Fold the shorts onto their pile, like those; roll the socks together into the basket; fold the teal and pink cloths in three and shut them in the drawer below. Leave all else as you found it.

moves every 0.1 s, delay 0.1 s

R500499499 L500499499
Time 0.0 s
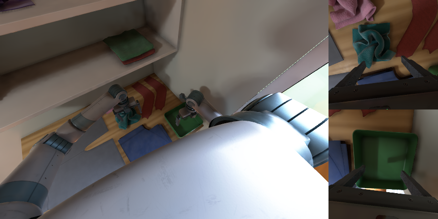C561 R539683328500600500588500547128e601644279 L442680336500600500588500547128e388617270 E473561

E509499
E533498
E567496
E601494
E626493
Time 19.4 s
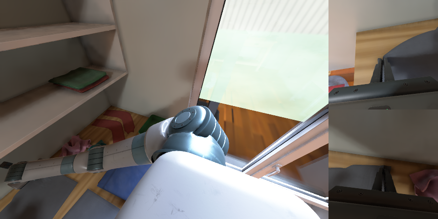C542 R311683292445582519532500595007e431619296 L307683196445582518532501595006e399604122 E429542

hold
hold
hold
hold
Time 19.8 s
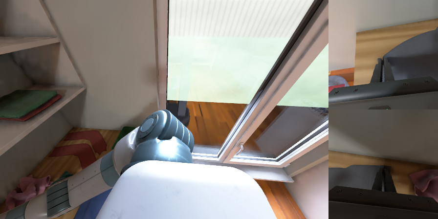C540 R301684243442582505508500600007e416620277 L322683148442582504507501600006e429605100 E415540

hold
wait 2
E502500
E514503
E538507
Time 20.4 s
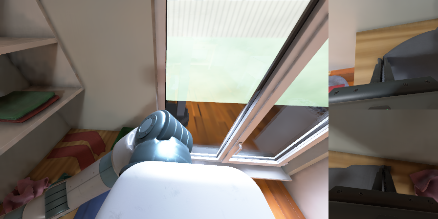C540 R301684242442582504507500600007e416620276 L322683148442582504507501600006e429605100 E414540

E568513
E599519
E627524
E648528
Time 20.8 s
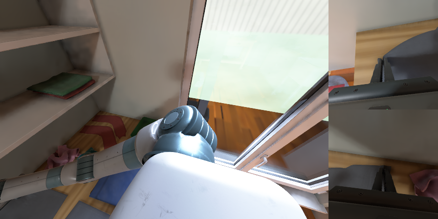C543 R313683298446582520535500594007e433619299 L307682202446582520535501594006e396604126 E431543

E663530
E669532
E667531
E657530
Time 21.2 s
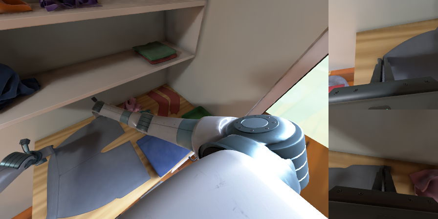C550 R396680402470582550586500552007e490617328 L331680331470582549586501552006e353602216 E469550

E640526
E616522
E586516
E552510
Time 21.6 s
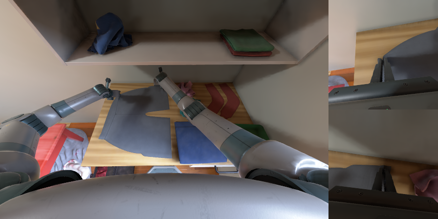C557 R506678434502582558600500496007e544615319 L413678409502582558600501496006e368600301 E502557

hold
hold
hold
hold
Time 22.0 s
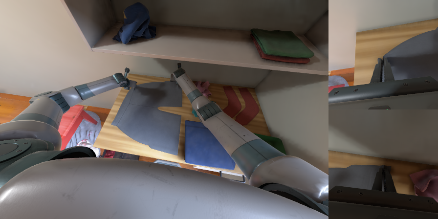C558 R532678432510582557599500483007e555614313 L436678419509582557599501484006e378599318 E510558

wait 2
R500498497501500500500 L502499497500500499500
R500491496502500500500 L502495497501500499500
R500485494503500500495 L501490496503500499500
R500480492504500500500 L500487495
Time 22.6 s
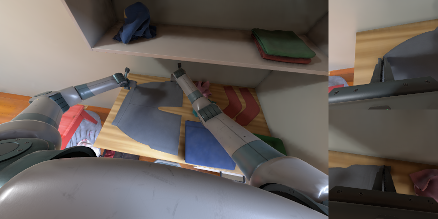C558 R532677430510581558599500483004e556615312 L437677418510581558599500483006e378599317 E510558

R499479489504499500500 L499485494504501499500
R499480488504500500500 L500485494
R499479488503500500500 L500486493504500499500
R498480487503500500500 L500487493503500499500
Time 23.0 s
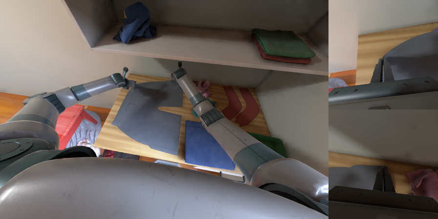C558 R532670427510578562599500484004e560620308 L437672417511579561598500483005e375598314 E510558

R499479485504500499500 L499487492504500499500
R499479482506500499500 L499486492504500499500
R498479479506500499500 L499486491505500500500
R496478476506500499500 L499486490504500500500
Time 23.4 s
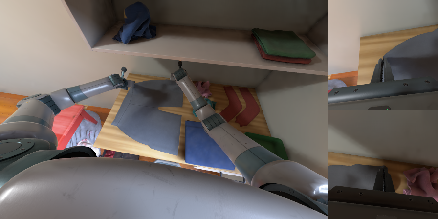C558 R531663422510575566599501484004e563625304 L436668414512576564599499483005e371597311 E510558

R496478474506500499500 L499488488504500500500
R496478472507500499500 L499488488504500499500
R496478472507500499500e509514483 L498487487505500499500
R496477471506500499500 L498487487505500499500
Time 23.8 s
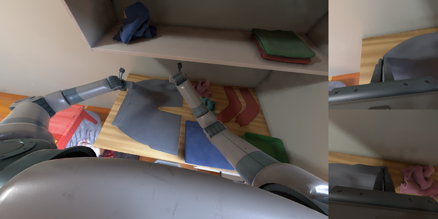C558 R529654412511568572599501484004e566633295 L435664411512572569599500483005e367597307 E510558

R496477471505500499500 L499488486504500499500
R496476471 L499488486504500499500
R496476471502501499500 L499488485
R496475471502501499500 L498488485504500500500
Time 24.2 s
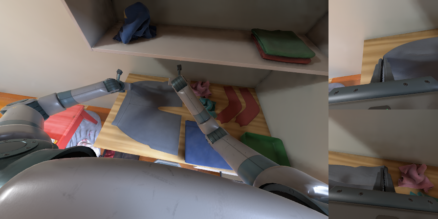C558 R528648404512565575599501484004e568636291 L435660407513569572599499483005e364596304 E510558

R495475471 L497488484503500500500
R495475470502500500500 L498489483504500500500
R496474470 L498488483504500499500e491493491
R496473469502500500500 L498488483504500499500
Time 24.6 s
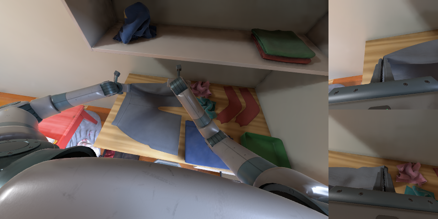C558 R526638392512563577599500484004e568639287 L434656401513565575599500483005e360594299 E510558

R496473469e499501498 L498488483503500499500
R496474470e498501499 L498489483503500500500
R498482479501500500500e498499501 L499493487502500500500
R499490488
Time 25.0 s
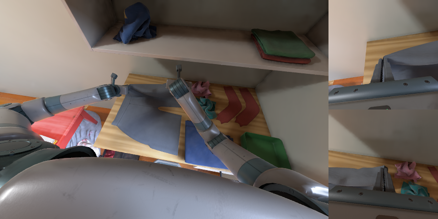C558 R524630383512562577599501484004e568639287 L433653396514563577599500483005e357592296 E510558

hold
R501499499
hold
hold
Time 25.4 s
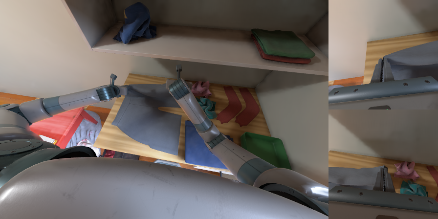C558 R524629382512562578599501484004e567639286 L433653395514562577599500483005e356592295 E510558

hold
hold
hold
hold
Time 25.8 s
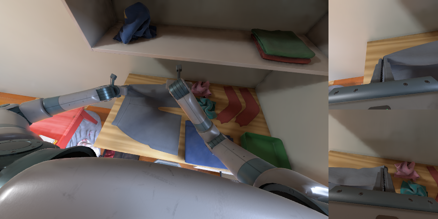C558 R524629382512562578599501484004e567639286 L433653395514562577599500483005e356592295 E510558

hold
hold
hold
hold
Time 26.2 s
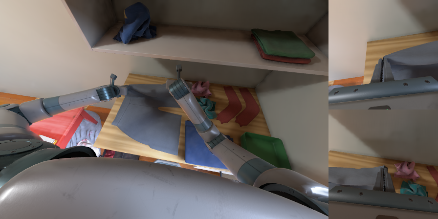C558 R524629382512562578599501484004e567639286 L433653395514562577599500483005e356592295 E510558

L501498499
hold
L501496499
hold
L500496499
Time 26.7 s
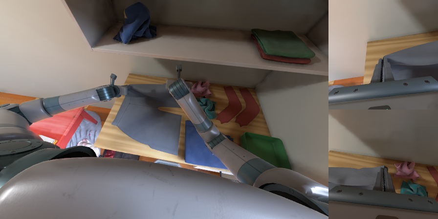C558 R524629382512562578599501484004e567639286 L433653395514562577599500483005e356592295 E510558

hold
hold
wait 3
B499500500
B492500500
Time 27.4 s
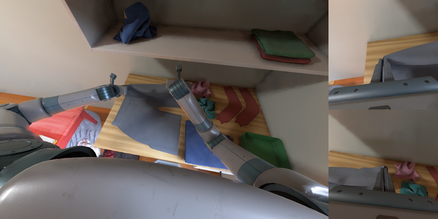C558 R524629382512562578599501484004e567639286 L433652395514562577599500483005e356591295 E510558

B479500500
B464500500
B451500500
B442500500
